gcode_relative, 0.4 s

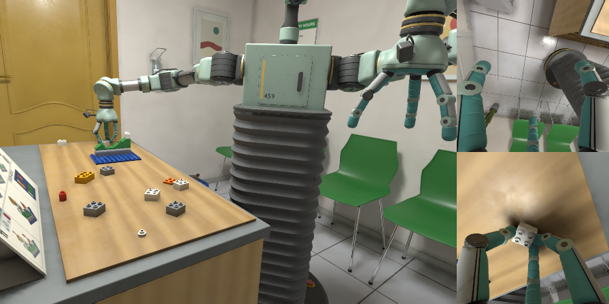R -32 -771 29, 0 0 -100, -96 27 0, 20, tips 0 -39 146, 7 4 145, -5 5 146. L 481 226 250, 0 0 -100, 0 -100 0, 142, tips 0 82 147, 71 -41 147, -71 -41 147. Base. Camera 1025 23 298, -95 -20 -23, -22 97 6

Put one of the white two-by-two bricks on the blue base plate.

T1 G91 G1 X45.4 Y38.5 Z49.1 A0.0 B0.1 C-4.5 S4.7
